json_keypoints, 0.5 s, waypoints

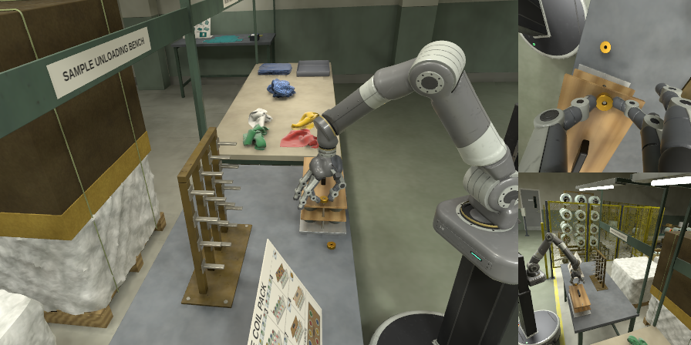R 384 -364 158, 2 0 -100, 99 -12 2, 25, tips 0 -26 175, 30 95 176, 0 23 177, -30 95 176. Base. Camera 895 625 902, -23 -84 -50, -95 29 -5
{"arm": {"points": [381.6, -363.6, 278.1, 361.3, -360.9, 157.7, 406.3, -366.5, 158.6], "thumb": [0.0, -25.6, 174.9], "index": [30.3, 94.6, 176.1], "middle": [0.0, 23.0, 177.4], "ring": [-30.3, 94.8, 176.4]}, "base": [0.0, 0.0, 0.000]}

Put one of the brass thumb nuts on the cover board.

{"arm": {"points": [383.7, -360.6, 277.0, 378.8, -348.7, 156.8, 390.4, -376.6, 157.3], "thumb": [0.0, -13.6, 170.9], "index": [30.3, 95.1, 175.8], "middle": [0.0, 4.0, 170.5], "ring": [-30.3, 94.7, 176.5]}, "base": [-0.1, 0.0, 0.000]}
